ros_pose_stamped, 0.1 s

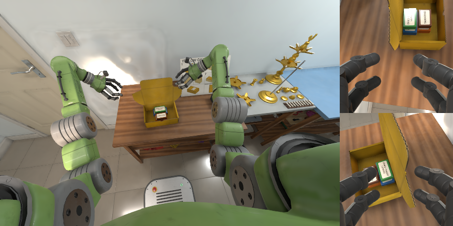R 655 -145 1054, 17 69 -70, 97 -25 -2, 50, tips 18 -33 146, 18 33 147, -18 33 147, -18 -33 147. L 644 230 1027, 14 -58 -80, -99 -8 -11, 44, tips 19 30 146, 18 -30 147, -18 -30 147, -18 30 147. Base. Head -8 55. Camera 106 -10 1520, 57 -8 -82, -14 -99 0
right_pose: {position: {x: 0.6549, y: -0.1451, z: 1.0536}, orientation: {x: -0.732, y: -0.560, z: -0.300, w: 0.244}}
right_gripper: {position: 0.0499}
right_thumb: {thumb_x: 0.0185, thumb_y: -0.0333, thumb_z: 0.1464}
right_index: {index_x: 0.0184, index_y: 0.0326, index_z: 0.1467}
right_middle: {middle_x: -0.0184, middle_y: 0.0329, middle_z: 0.1467}
right_ring: {ring_x: -0.0184, ring_y: -0.0327, ring_z: 0.1467}
left_pose: {position: {x: 0.6439, y: 0.2296, z: 1.0270}, orientation: {x: 0.687, y: -0.656, z: 0.262, w: 0.171}}
left_gripper: {position: 0.0441}
left_thumb: {thumb_x: 0.0186, thumb_y: 0.0297, thumb_z: 0.1463}
left_index: {index_x: 0.0184, index_y: -0.0304, index_z: 0.1467}
left_middle: {middle_x: -0.0184, middle_y: -0.0302, middle_z: 0.1465}
left_ring: {ring_x: -0.0184, ring_y: 0.0302, ring_z: 0.1469}
base: {forward: 0.0000, left: 0.0000, turn_left: 0.000}
head: {pan: -0.141, tilt: 0.959}

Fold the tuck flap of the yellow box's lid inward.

right_pose: {position: {x: 0.6766, y: -0.1388, z: 1.0766}, orientation: {x: -0.653, y: -0.610, z: -0.337, w: 0.295}}
right_gripper: {position: 0.0502}
right_thumb: {thumb_x: 0.0185, thumb_y: -0.0335, thumb_z: 0.1468}
right_index: {index_x: 0.0184, index_y: 0.0329, index_z: 0.1470}
right_middle: {middle_x: -0.0184, middle_y: 0.0331, middle_z: 0.1465}
right_ring: {ring_x: -0.0184, ring_y: -0.0328, ring_z: 0.1463}
left_pose: {position: {x: 0.6442, y: 0.2294, z: 1.0268}, orientation: {x: 0.687, y: -0.656, z: 0.262, w: 0.171}}
left_thumb: {thumb_x: 0.0186, thumb_y: 0.0305, thumb_z: 0.1460}
left_index: {index_x: 0.0184, index_y: -0.0301, index_z: 0.1467}
left_middle: {middle_x: -0.0184, middle_y: -0.0306, middle_z: 0.1469}
left_ring: {ring_x: -0.0184, ring_y: 0.0301, ring_z: 0.1469}
